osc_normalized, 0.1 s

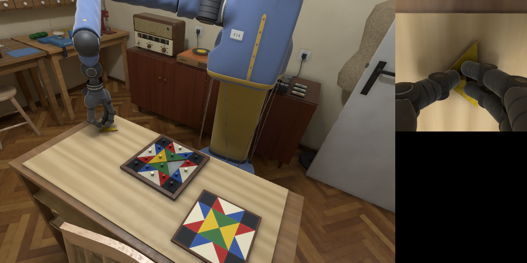R 666 -489 42, 0 0 -100, -99 15 0, 2, tips 0 -13 176, 15 9 177, -15 14 178. Base. Camera 1279 177 663, -76 -25 -60, -38 92 9

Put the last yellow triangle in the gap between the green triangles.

[0.002, 0.024, 0.058, 0.000, 0.003, -0.025, 1.00, 0.000, 0.000, 0.000, 0.000, 0.000, 0.000, 0.000, 0.000, 0.000, 0.000, 0.000, 0.000]
